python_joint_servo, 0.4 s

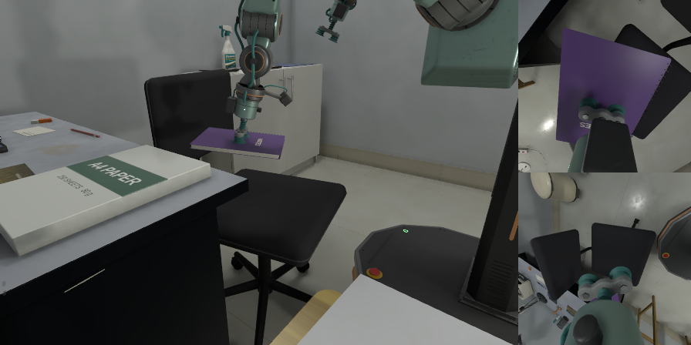R joints 151 6 54 119 31 -16 82, 458 16 950, 36 24 -90, -75 -50 -43, 40. L joints 138 34 -7 122 19 7 0, 445 444 718, 23 13 -96, 53 -85 1, 0. Torso joints 513. Camera -80 968 926, 62 -69 -37, -76 -65 -3
right.servo_j([2.637, 0.102, 0.940, 2.079, 0.547, -0.275, 1.432])
right.gripper.move(0.040)
left.servo_j([2.417, 0.597, -0.122, 2.128, 0.337, 0.117, -0.005])
left.gripper.move(0.000)
torso.move(0.513)

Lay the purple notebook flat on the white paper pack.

right.servo_j([2.637, 0.102, 0.940, 2.080, 0.547, -0.274, 1.432])
left.servo_j([2.728, 0.631, -0.317, 2.141, 0.393, 0.000, 0.089])
